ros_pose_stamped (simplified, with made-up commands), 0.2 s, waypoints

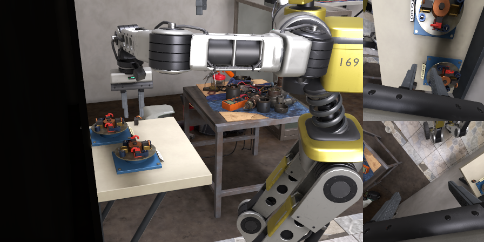R 345 -313 306, 0 0 -100, 0 100 0, 110. L 482 97 83, -1 0 -100, 95 32 0, 31. Base. Camera 168 1118 511, 16 -90 -40, -99 -17 -1
right_pose: {position: {x: 0.3446, y: -0.3134, z: 0.3064}, orientation: {x: 0.000, y: -1.000, z: 0.001, w: 0.000}}
right_gripper: {position: 0.1100}
left_pose: {position: {x: 0.4819, y: 0.0971, z: 0.0832}, orientation: {x: -0.584, y: -0.812, z: 0.000, w: 0.003}}
left_gripper: {position: 0.0308}
base: {forward: 0.0000, left: 0.0000, turn_left: 0.000}

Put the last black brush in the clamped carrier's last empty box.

right_pose: {position: {x: 0.3445, y: -0.3135, z: 0.3064}, orientation: {x: 0.000, y: -1.000, z: 0.000, w: 0.000}}
left_pose: {position: {x: 0.4943, y: 0.0485, z: 0.0712}, orientation: {x: -0.605, y: -0.796, z: 0.001, w: -0.003}}
